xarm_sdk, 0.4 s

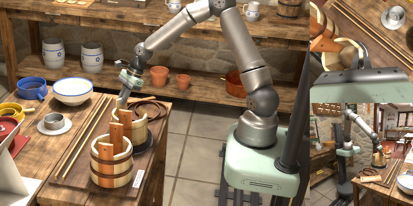R 587 -83 177, 32 32 -89, 71 -70 0, 11. Base. Camera 187 1356 1042, 15 -85 -50, -98 -20 4
arm.set_servo_cartesian([587.3, -82.7, 177.0, 180.0, -27.1, 45.2])
arm.set_gripper_position(85)
base.move(0.0, 0.0, 0.0)

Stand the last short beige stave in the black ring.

arm.set_servo_cartesian([587.1, -81.6, 171.8, 180.2, -27.7, 44.7])
arm.set_gripper_position(0)
base.move(0.0, 0.2, 0.0)
